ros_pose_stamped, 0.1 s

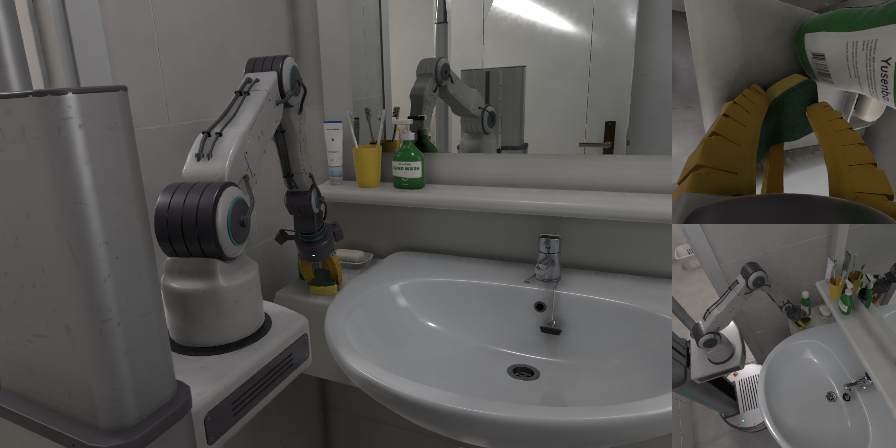R 557 124 852, 44 11 -89, 82 37 45, 47. Camera -438 -497 1308, 83 49 -27, 49 -87 -6
pose: {position: {x: 0.5571, y: 0.1240, z: 0.8520}, orientation: {x: 0.535, y: 0.812, z: 0.170, w: 0.158}}
gripper: {position: 0.0466}

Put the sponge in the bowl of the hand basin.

pose: {position: {x: 0.5537, y: 0.1267, z: 0.8507}, orientation: {x: 0.535, y: 0.812, z: 0.170, w: 0.158}}
gripper: {position: 0.0432}
